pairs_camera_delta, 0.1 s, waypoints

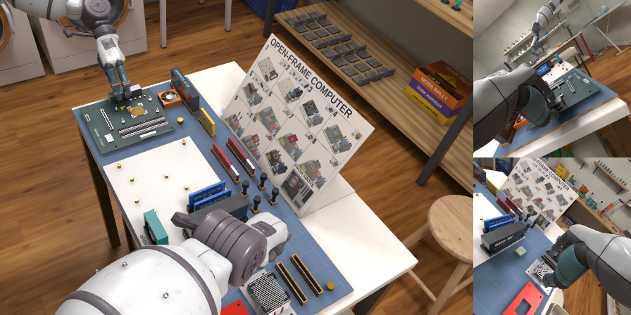R 34 199 826, -7 66 74, 67 -52 53, 48, tips 22 24 154, 30 92 155, 6 92 155. L -359 -199 1314, 14 87 47, -49 -36 80, 18, tips 22 -40 153, 30 -78 155, 6 -79 155. Camera 926, 8 -66 -75

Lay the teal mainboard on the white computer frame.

R: position x=-1 y=+0 z=-1 grip=+1 thumb thumb_x=-1 thumb_y=+0 thumb_z=-1 index index_x=+0 index_y=+0 index_z=+0 middle middle_x=-1 middle_y=+1 middle_z=+0 | L: position x=+7 y=-18 z=-34 rotation rx=-0.8 ry=-0.8 rz=-0.6 grip=-15 thumb thumb_x=+4 thumb_y=-34 thumb_z=-14 index index_x=-1 index_y=+24 index_z=-9 middle middle_x=+1 middle_y=+13 middle_z=-5
